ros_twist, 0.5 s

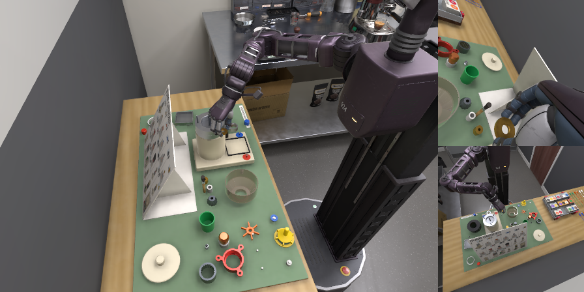R 485 -104 1049, 0 0 -100, 82 58 0, 23, tips 13 20 105, 21 56 105, 5 56 105, -8 35 50, -18 34 45. Base. Camera 595 539 1665, -10 -68 -73, -99 17 -2

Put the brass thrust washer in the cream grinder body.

twist: {linear: {x: 0.053, y: -0.177, z: 0.037}, angular: {x: 0.00, y: 0.00, z: -0.14}}
gripper: {position: 0.009}
thumb: {thumb_x: 0.000, thumb_y: 0.000, thumb_z: 0.000}
index: {index_x: 0.000, index_y: 0.000, index_z: 0.000}
middle: {middle_x: 0.000, middle_y: 0.000, middle_z: 0.000}
ring: {ring_x: 0.000, ring_y: 0.000, ring_z: 0.000}
little: {little_x: 0.000, little_y: 0.000, little_z: 0.000}
cmd_vel: {linear: {x: 0.000, y: 0.000}, angular: {z: 0.000}}
